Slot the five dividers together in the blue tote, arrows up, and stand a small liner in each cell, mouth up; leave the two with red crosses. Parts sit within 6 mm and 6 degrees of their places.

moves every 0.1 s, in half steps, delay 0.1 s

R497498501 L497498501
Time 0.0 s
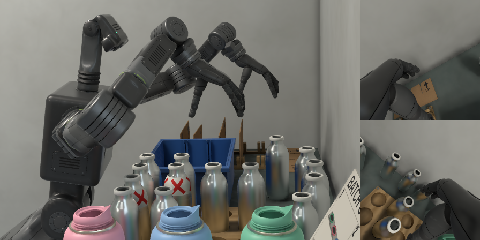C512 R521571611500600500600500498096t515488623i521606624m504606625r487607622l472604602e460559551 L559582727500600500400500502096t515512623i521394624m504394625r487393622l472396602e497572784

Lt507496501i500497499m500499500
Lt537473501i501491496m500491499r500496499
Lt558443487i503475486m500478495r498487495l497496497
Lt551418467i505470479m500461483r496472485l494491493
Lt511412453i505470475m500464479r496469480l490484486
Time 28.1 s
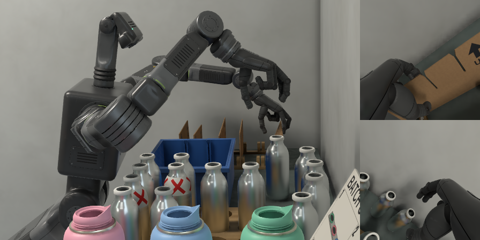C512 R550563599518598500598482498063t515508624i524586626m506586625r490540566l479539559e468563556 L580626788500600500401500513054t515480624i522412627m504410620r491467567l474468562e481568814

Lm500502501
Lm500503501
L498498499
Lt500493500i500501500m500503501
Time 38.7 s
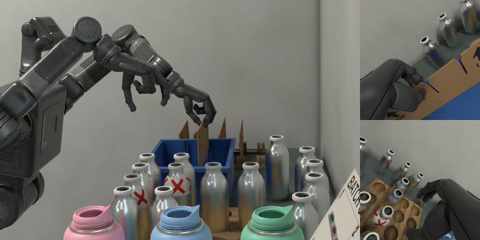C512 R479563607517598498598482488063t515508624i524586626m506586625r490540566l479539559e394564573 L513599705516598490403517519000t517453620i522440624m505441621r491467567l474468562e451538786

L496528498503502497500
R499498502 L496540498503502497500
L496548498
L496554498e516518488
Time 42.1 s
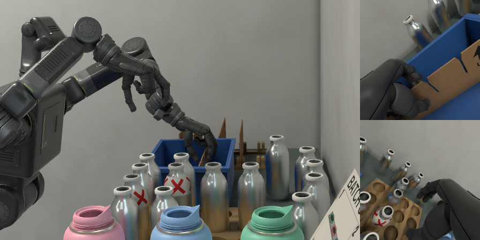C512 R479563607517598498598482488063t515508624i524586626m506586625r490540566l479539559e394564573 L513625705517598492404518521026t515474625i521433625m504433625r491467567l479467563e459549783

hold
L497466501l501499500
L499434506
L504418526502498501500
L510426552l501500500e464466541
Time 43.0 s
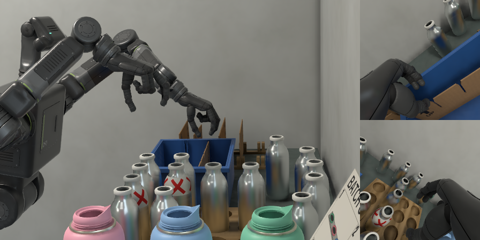C512 R479563607517598498598482488063t515508624i524586626m506586625r490540566l479539559e394564573 L516608720515599494403515519027t515474625i521433625m504432625r491467567l480467562e450544796

L524490605502498505500
L522490604504496506500e472532558
L522494604504496506500e475536552
L524496605502498505500e474530545
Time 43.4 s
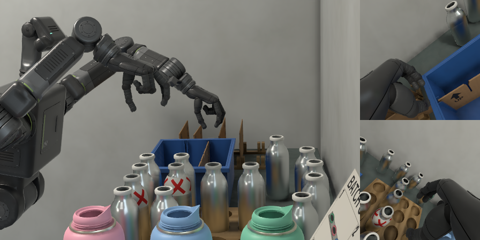C512 R479563607517598498598482488063t515508624i524586626m506586625r490540566l479539559e394564573 L522606742510599496402511518027t515474625i521433625m504432625r491467567l480467562e444550811

L525500603502498505500
L525502603502498505500
L523506602502498505500
L523506602502496505500e484518521
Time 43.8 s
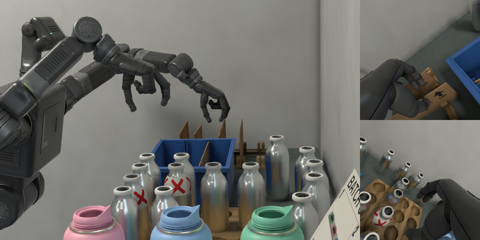C512 R479563607517598498598483488063t515508624i524586626m506586625r490540566l479539559e394564573 L526607761506600497402507516027t515474625i521433625m504432625r491467567l480467562e439557820

L523506602504496506500e489516515
L523506602e493514512
L520508588503498503500
L516502568503498503500
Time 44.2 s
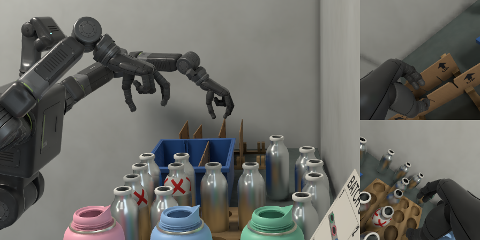C512 R479563607517598498598483488063t515508624i524586626m506586625r490540566l479539559e394564573 L532609786502600499401502514027t515474625i521433625m504432625r491467567l480467562e436561824

L507502538
hold
hold
hold
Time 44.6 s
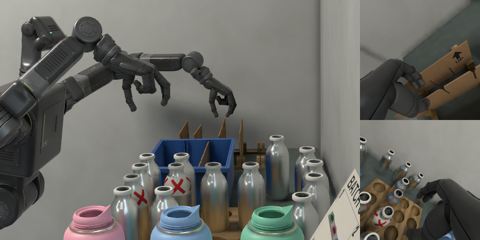C512 R479563608517598498598483488063t515508624i524586626m506586625r490540566l479539559e394564573 L534610795500600500401500513027t515474625i521433625m504432625r491467567l480467562e436562824

hold
hold
L497498497
hold
hold
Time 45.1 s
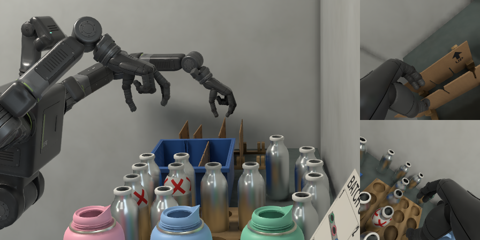C512 R479563608517598498598482488063t515508624i524586626m506586625r490540566l479539559e394564573 L534610795500600500401500513027t515474625i521433625m504432625r491467567l480467562e436562824

hold
L523496497
L549496493
L570498489
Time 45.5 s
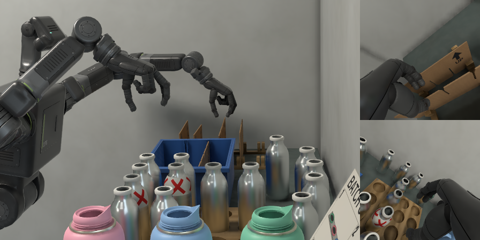C512 R479563608517598498598482488063t515508624i524586626m506586625r490540566l479539559e394564573 L534610795500600500401500513027t515474625i521433625m504432625r491467567l480467562e437562823

L577498488
L570498489
L552498492
L528496497
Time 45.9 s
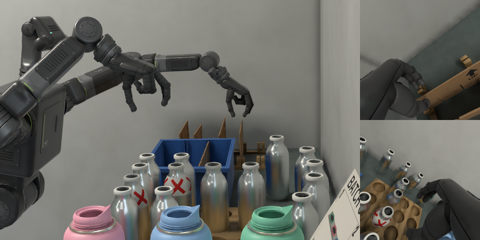C512 R480563607517598498598483488063t515508624i524586626m506586625r490540566l479539559e394564573 L552610792499600500401499513027t515474625i521433625m504432625r491467567l480467562e451564810

hold
hold
L497498501
L495500502e497494501
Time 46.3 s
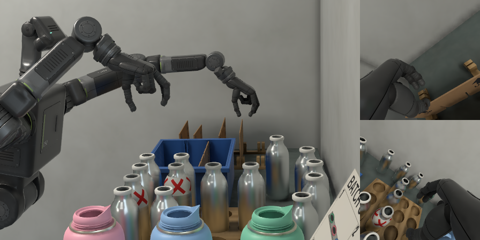C512 R479563607517598498598482488063t515508624i524586626m506586625r490540566l479539559e394564573 L555609792500600500401500513027t515474625i521433625m504432625r491467567l480467562e454565806

L472504503e475486526
L445504506
L423506510
L419512510
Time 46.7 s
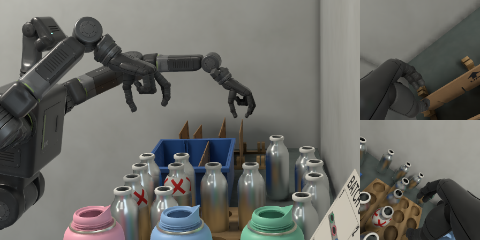C512 R480563607517598498598483488063t515508624i524586626m506586625r490540566l479539559e394564573 L550611793500600500401500513027t515474625i521433625m504432625r491467567l480467562e449562812

L429516508
L443518505
L466526503
L485532500
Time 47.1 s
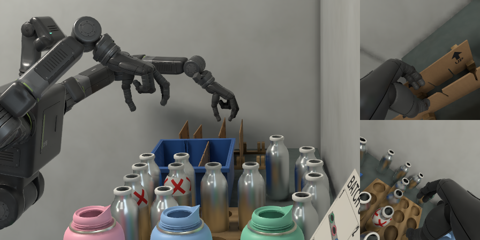C512 R479563608517598498598482488063t515508624i524586626m506586625r490540566l479539559e394564573 L535614794501600500401501513027t515474625i521433625m504432625r491467567l480467562e437564824

L496536500
L497532501
L497518501
L498504499
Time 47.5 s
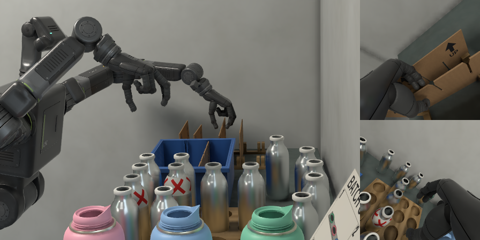C512 R479563608517598498598483488063t515508624i524586626m506586625r490540566l479539559e394564573 L533622795500600500401500513027t515474625i521433625m504432625r491467567l480467562e436566826

hold
hold
Lt500493500i500503500m499503501
Lt500488497i501506499m499506498
Lt501487497m500506498
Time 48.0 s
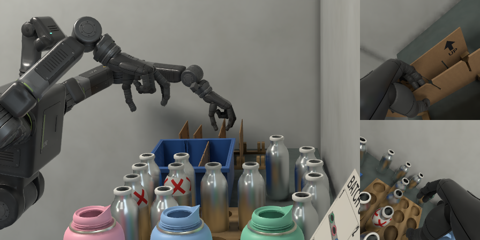C512 R479563608517598498598482488063t515508624i524586626m506586625r490540566l479539559e394564573 L533622794500600500401500513025t515473625i521433625m504433625r491467567l480467562e436567826

Lt501487497i501506498m500506498
Lt502490497i500506498m501505498
Lt502490497i499506498m500505497
Lt502490496i499506498m500505497
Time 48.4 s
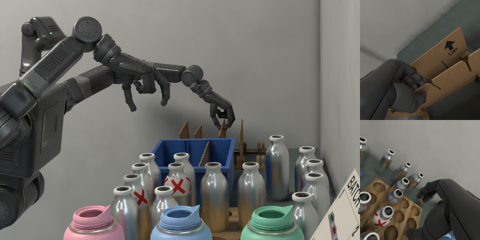C512 R479563608517598498598482488063t515508624i524586626m506586625r490540566l479539559e394564573 L533622794500600500401500513002t516457622i522441623m504441623r491467567l480467562e436567825

Lt502490496m500505497
Lt502489495
Lm501505497
Lt501490496
Li499506498
L498492499
L498470499
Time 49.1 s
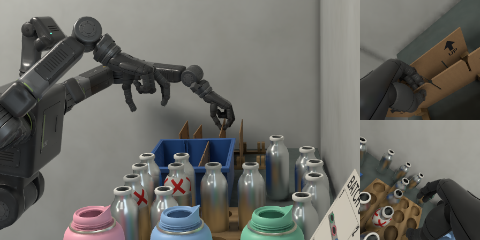C512 R479563608517598498598482488063t515508624i524586626m506586625r490540566l479539559e394564573 L534622794500600500401500513000t516455621i522442623m505442621r491467567l480467562e436567826

L498446499
L497428501
L497418501e500472491
L498402499e501466487
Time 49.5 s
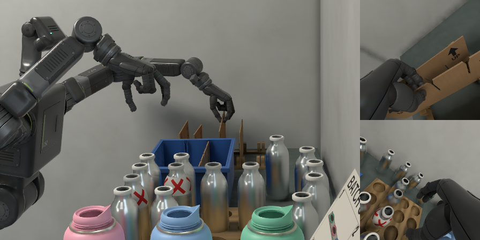C512 R479563608517598498598483488063t515508624i524586626m506586625r490540566l479539559e394564573 L533613795500600500401500513000t516455621i521442623m505442621r491467567l480467562e436565825

L497394497e503462484
L492390483e504460480
L481402468e502460481
L470434439e498468486
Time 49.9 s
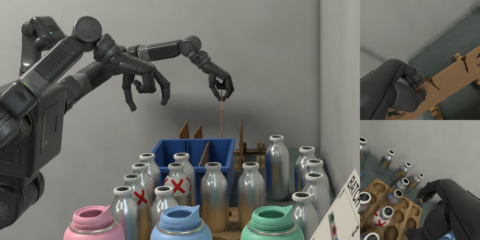C512 R479562608517598498598482488063t515508624i524586626m506586625r490540566l479539559e394564573 L533592793500600500401500513000t516455621i521442623m505442621r491467567l480467562e436557822

L459466414e495474491
L453490403500500500500e497482492
L452494400e499478488
L451500402e503478484
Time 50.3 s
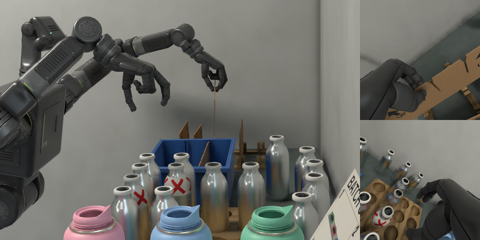C512 R479563607517598498598482488063t515508624i524586626m506586625r490540566l479539559e394564573 L526583777501600500401501513000t516455621i521442623m505442621r491467567l480467562e435551820

L451498402e505472478
L451498402498500499500
L452496400
L452498400
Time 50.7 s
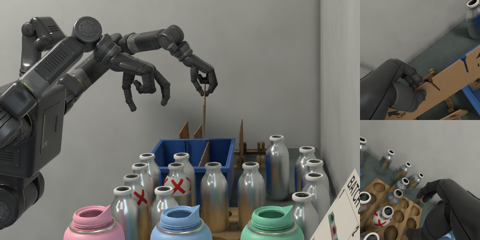C512 R479562607517598498598482488063t515508624i524586626m506586625r490540566l479539559e394564573 L516583756501600500401501513000t516455621i521442623m505442621r491467567l480467562e436545816

L453500398e519464452
L452500400e517462446
L453498403e517464442
L451498402e517466437
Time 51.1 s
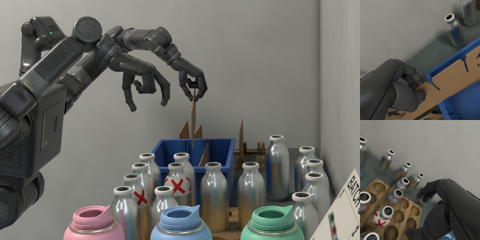C512 R479563607517598498598483488063t515508624i524586626m506586625r490540566l479539559e394564573 L506583734501600500401501513000t516455621i521442623m505442621r491467567l480467562e440538806

L452498405498500499500e516466433
L458500416e514472438
L466502433e512480448
L480502465
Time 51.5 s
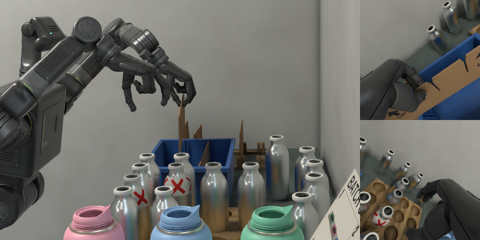C512 R479563607517598498598482488063t515508624i524586626m506586625r490540566l479539559e394564573 L497583716502600499401502513000t516455621i521442623m505442621r491467567l480467562e443531792

L493500490
hold
hold
hold
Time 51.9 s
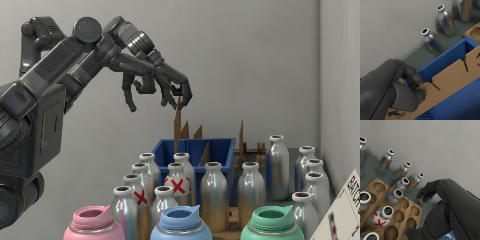C512 R479563607517598498598483488063t515508624i524586626m506586625r490540566l479539559e394564573 L494584709501600499401501513000t516455621i521442623m505442621r491467567l480467562e444530788

hold
L498498504
hold
hold
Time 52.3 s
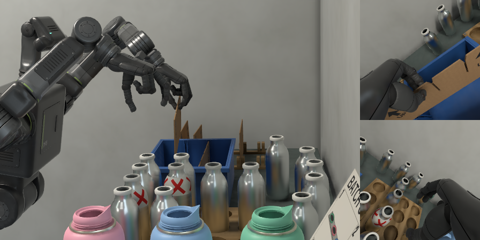C512 R479563607517598498598482488063t515508624i524586626m506586625r490540566l479539559e394564573 L494584709501600499401501513000t516455621i521442623m505442621r491467567l480467562e444530789

L498498504
hold
hold
L499502508490506498500
L500508511480510496500
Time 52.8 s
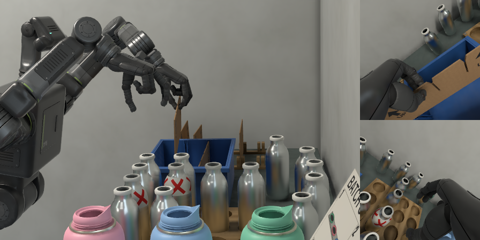C512 R479563607517598498598482488063t515508624i524586626m506586625r490540566l479539559e394564573 L494584709502600498401502514000t516455621i521442623m505442621r491467567l480467562e444530789

L499512513476510496500
L498512510479510497500
L498514505487506499500
L498518504
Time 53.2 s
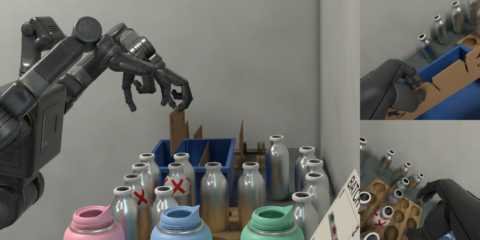C512 R479563608517598498598482488063t515508624i524586626m506586625r490540566l479539559e394564573 L495587711503598483402507520000t516455621i521442623m505442621r491467567l480467562e444536799

L499520502500500500500
L500518504
L499516506503500499500
L498516505e500498496
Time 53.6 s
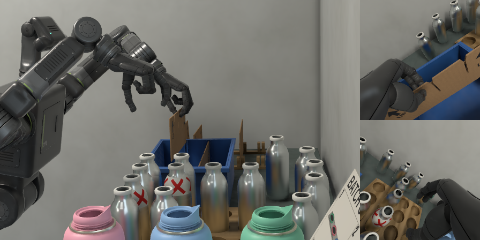C512 R479563607517598498598483488063t515508624i524586626m506586625r490540566l479539559e394564573 L495591711503598483402507520000t516455621i521442623m505442621r491467567l480467562e445539800

L497516501504500500500
L496514498504500500500
L497514497505500498500
L497516497505500498500
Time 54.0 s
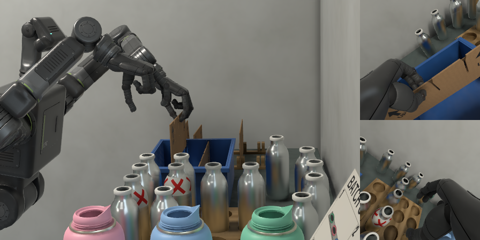C512 R479563607517598498598482488063t515508624i524586626m506586625r490540566l479539559e395564573 L495595711504599486402507521000t516455621i521442623m505442621r491467567l480467562e445538799

L498516495504500500500
L497516497504500500500
L499510497
hold
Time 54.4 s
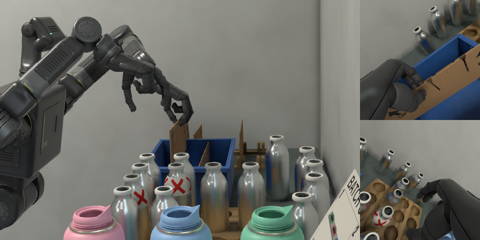C512 R479563607517598498598482488063t515508624i524586626m506586625r490540566l479539559e395564573 L495598710505599489402507521000t516455621i521442623m505442621r491467567l480467562e447538796

hold
hold
L496514498503500499500
L496528498504500495500
L496542498503500497500
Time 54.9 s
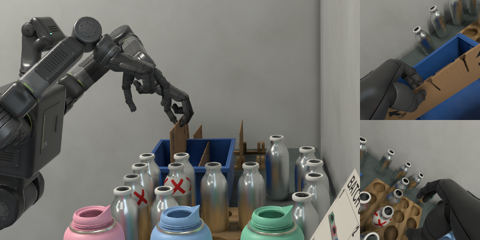C512 R479563607517598498598482488063t515508624i524586626m506586625r490540566l479539559e395564573 L495599710505599490402507521000t516455621i521442623m505442621r491467567l480467562e447538795

L498548499503500499500e515510487
L497554501
L497556501
L497558501
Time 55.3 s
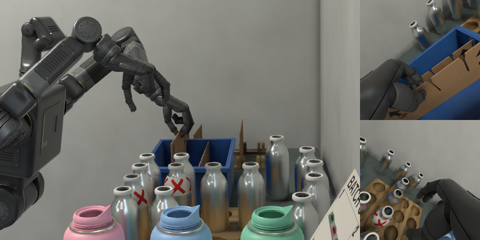C512 R479563607517598498598482488063t515508624i524586626m506586625r490540566l479539559e394564573 L495607709507599492403508521000t516455621i521442623m505442621r491467567l480467562e450540793

L497556501
L497550501e517520492
L497540501e513514490
L497532501
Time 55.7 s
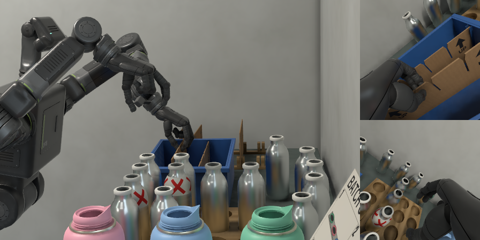C512 R479563607517598498598483488063t515508624i524586626m506586625r490540566l479539559e394564573 L495619709507599492403508521000t516455621i521442623m505442621r491467567l480467562e454546792

L499526502
L499516502
hold
hold
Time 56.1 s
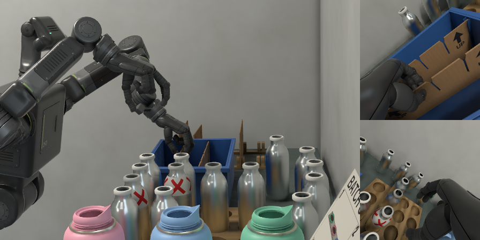C512 R479563607517598498598482488063t515508624i524586626m506586625r490540566l479539559e394564573 L495624709507599492403508521000t517455621i521442623m505443621r491467567l480467562e456548791

Lt501506501i499497500m500497500
Lt503507501m501497500
Lt504507501
Lt501508501i500497500m500497499
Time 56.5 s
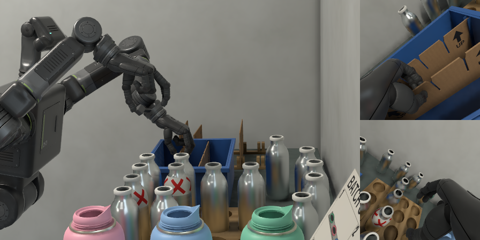C512 R479563607517598498598483488063t515508624i524586626m506586625r490540566l479539559e394564573 L495625709506599492403508521006t518460622i520439623m505440621r491467567l480467562e456548791

Lt497510502i500497500m499495502
Lt496509502i501494501m499495502
Li501496501m499497502
Lt498504501i501499501m500499501
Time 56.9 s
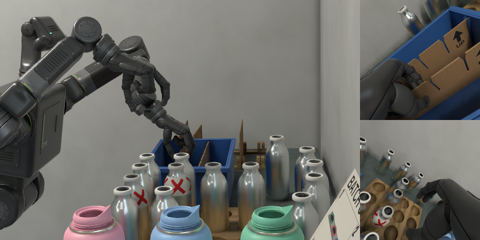C512 R479563607517598498598482488063t515508624i524586626m506586625r490540566l479539559e394564573 L494625709506599492403508521021t517470624i521435624m505435622r491467567l480467562e456548791

hold
Li500501501m500500501
Li500499501m500499501
hold
L499492502m500499501
L499466502i500499500
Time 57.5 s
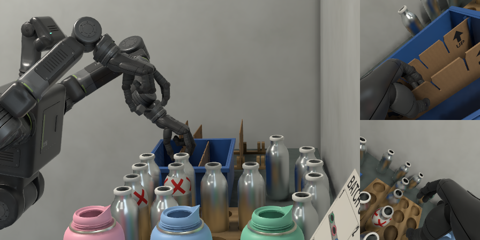C512 R479563607517598498598482488063t515508624i524586626m506586625r490540566l479539559e394564573 L495625709506599492403508521025t515473624i521434625m504434624r491467567l480467562e456548791

L501436507m500499501
L515424526500498500500e468470528
L533430549502498501500e465478539
L548454569502498501500e470498548
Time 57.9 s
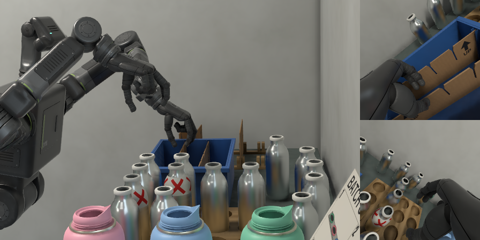C512 R479563607517598498598482488063t515508624i524586626m506586625r490540566l479539559e394564573 L497613712507600493402508520026t515473624i521433625m504433625r491467567l480467562e452544794

L558476582501498503500e475512552
L562490588503498503500
L562488587504498502500
L560490588504496502500
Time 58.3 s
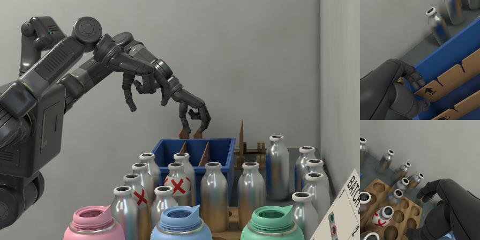C512 R479563607517598498598482488063t515508624i524586626m506586625r490540566l479539559e394564573 L509608729505600494402506519026t515473624i521433625m504433625r491467567l480467562e446545805

L560490588e487520529
L562494588502498501500e490518524
L562496587504498502500
L561500586504496502500
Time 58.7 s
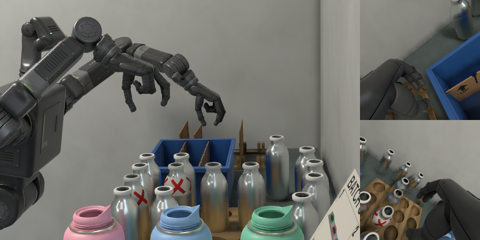C512 R479563607517598498598482488063t515508624i524586626m506586625r490540566l479539559e394564573 L523606748503600496402504517026t515473624i521433625m504433625r491467567l480467562e443550812

L561502586502496501500
L561506586502498501500e509524504
L561508586504498502500e512520497
L561508586504498502500e520520489
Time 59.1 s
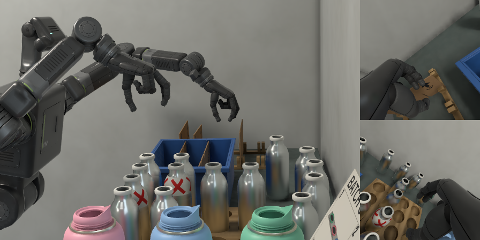C512 R479563607517598498598482488063t515508624i524586626m506586625r490540566l479539559e394564573 L536608766501600498401502515026t515473624i521433625m504433625r491467567l480467562e444555814

L560506583502498501500
L551506573502498501500
L539504556
L522500534503498499500
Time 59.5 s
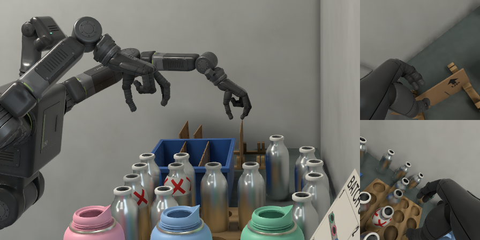C512 R479563608517598498598482488063t515508624i524586626m506586625r490540566l479539559e394564573 L548610783500600499401500514026t515473624i521433625m504433625r491467567l480467562e449560811

hold
hold
hold
hold
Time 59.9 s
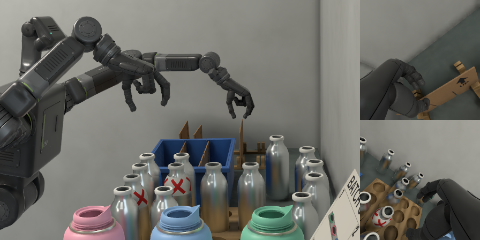C512 R479563607517598498598482488063t515508624i524586626m506586625r490540566l479539559e394564573 L550610785500600500401500513026t515473624i521433625m504433625r491467567l480467562e450561810

hold
L500518500
L500536500
L497542501
L497536501
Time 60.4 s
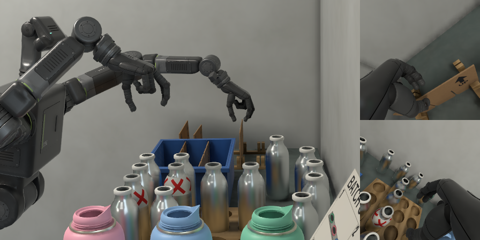C512 R479563607517598498598482488063t515508624i524586626m506586625r490540566l479539559e394564573 L550614785500600500401500513026t515473624i521433625m504433625r491467567l480467562e451563810

L497534501e503506499
L498532499
L498518499
hold
